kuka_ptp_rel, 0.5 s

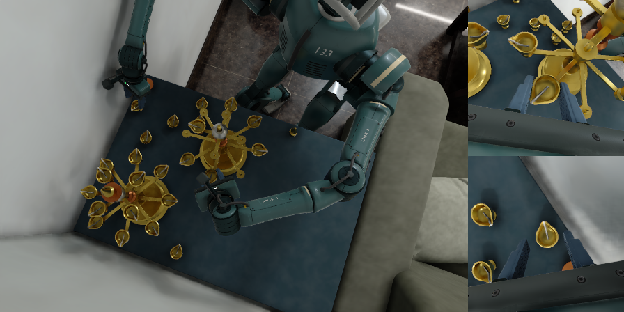R joints 103 53 -114 89 -92 59 31, 575 -315 69, 34 4 -94, 10 -100 0, 54. L joints 101 24 -101 54 -38 86 -84, 561 85 197, -23 -60 -76, -93 36 -1, 39. Torso joints 239. Base. Camera 596 225 1120, -13 -15 -98, -74 68 0

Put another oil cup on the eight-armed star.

R: PTP_REL {A1 -2.67, A2 -1.29, A3 -0.55, A4 -1.42, A5 -1.63, A6 -2.09, A7 1.57}
L: PTP_REL {A1 -1.29, A2 0.25, A3 -0.09, A4 0.38, A5 -0.55, A6 -1.05, A7 -0.73}
L: GRIP(29.1)
